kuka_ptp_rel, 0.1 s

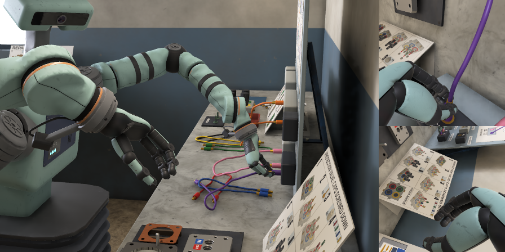R joints 50 123 -36 97 165 -61 -75, 476 -461 387, 58 -21 -79, 34 94 0, 27, tips 13 20 105, 18 59 106, 4 59 106. L joints 99 69 -103 98 91 -33 -45, 613 243 129, 66 31 -69, 0 92 40, 4, tips 14 -30 104, 18 -46 106, 3 -48 105. Torso joints 213. Base. Camera 653 -1130 659, -18 94 -28, 98 19 -2

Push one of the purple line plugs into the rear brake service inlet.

R: GRIP(27.4)
L: GRIP(0.0)
L: SET_thumb({thumb_x -0.3, thumb_y 4.1, thumb_z 1.0})
L: SET_index({index_x 0.3, index_y -3.6, index_z 1.0})
L: SET_middle({middle_x -0.1, middle_y -1.9, middle_z 0.5})
